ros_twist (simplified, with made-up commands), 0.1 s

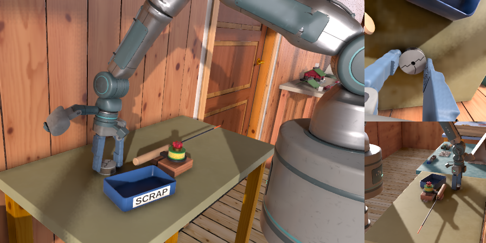R 627 194 22, 3 14 -99, 26 95 14, 54. Camera 1 755 466, 50 -80 -32, -82 -56 11

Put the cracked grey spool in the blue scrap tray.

twist: {linear: {x: 0.001, y: 0.001, z: 0.097}, angular: {x: 0.00, y: 0.00, z: 0.00}}
gripper: {position: 0.049}
